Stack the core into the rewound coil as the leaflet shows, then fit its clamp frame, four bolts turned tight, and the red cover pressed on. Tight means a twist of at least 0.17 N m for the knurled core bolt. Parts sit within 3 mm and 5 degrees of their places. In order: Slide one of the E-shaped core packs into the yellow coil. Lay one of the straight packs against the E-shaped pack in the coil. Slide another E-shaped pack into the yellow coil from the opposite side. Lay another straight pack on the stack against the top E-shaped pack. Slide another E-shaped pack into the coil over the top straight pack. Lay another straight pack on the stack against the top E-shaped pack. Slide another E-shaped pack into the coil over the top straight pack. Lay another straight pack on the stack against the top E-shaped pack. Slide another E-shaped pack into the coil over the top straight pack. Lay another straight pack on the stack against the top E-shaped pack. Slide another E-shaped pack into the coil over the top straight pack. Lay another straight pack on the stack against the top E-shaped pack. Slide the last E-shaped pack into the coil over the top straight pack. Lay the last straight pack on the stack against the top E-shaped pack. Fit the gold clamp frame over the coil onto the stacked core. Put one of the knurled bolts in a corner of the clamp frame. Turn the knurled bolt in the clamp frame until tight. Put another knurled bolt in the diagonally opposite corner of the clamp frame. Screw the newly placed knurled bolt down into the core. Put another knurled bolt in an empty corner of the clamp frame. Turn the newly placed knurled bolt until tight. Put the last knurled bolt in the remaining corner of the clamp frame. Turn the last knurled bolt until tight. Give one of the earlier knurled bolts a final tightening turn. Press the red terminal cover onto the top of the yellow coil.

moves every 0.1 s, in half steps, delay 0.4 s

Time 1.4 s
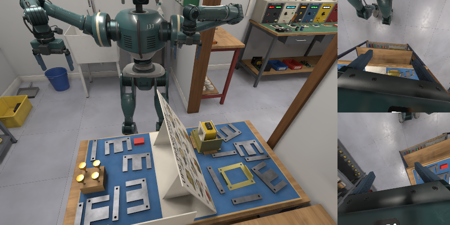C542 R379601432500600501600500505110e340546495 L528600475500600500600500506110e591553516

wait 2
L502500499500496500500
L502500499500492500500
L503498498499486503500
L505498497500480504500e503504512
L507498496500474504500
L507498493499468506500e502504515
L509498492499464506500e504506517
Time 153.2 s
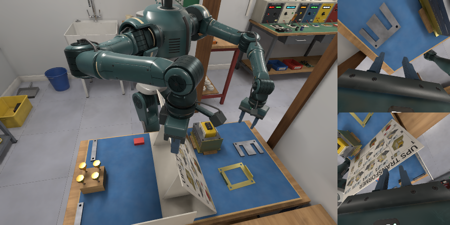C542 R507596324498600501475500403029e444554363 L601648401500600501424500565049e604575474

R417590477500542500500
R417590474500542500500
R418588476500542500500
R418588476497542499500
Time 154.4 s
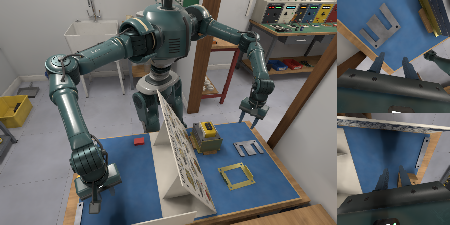C542 R452650310499600503410500457029e422569373 L601648401500600501424500565049e604575474

R450514503497510499500
R472508501498506501500
hold
R498500501500500500500
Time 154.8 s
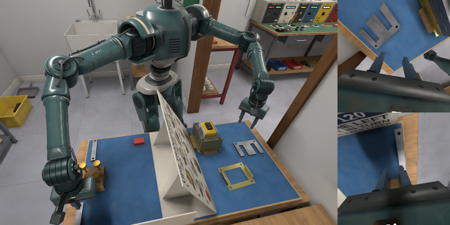C542 R431661310500600500403500477029e419570375 L601648401500600501424500565049e604575474

hold
R500500500
hold
hold
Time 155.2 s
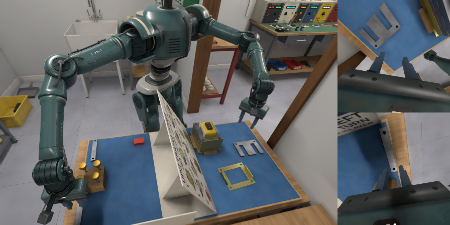C542 R429661310500600500402500479029e418570376 L601648401500600501424500565049e604575474

R502512499
R503524498500502500500
R503528498
R502528499
R502522499
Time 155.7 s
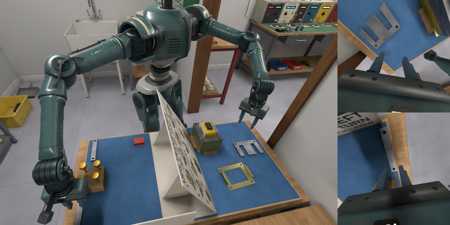C542 R429662310500600500402500479029e419570375 L601648401500600501424500565049e604575474

R500516500
hold
hold
hold
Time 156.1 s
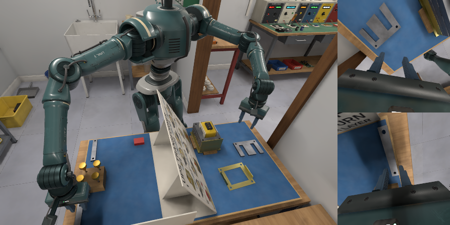C542 R430668310500600500402500480029e423571372 L601648401500600501424500565049e604575474

R500500500500500500480
hold
hold
hold
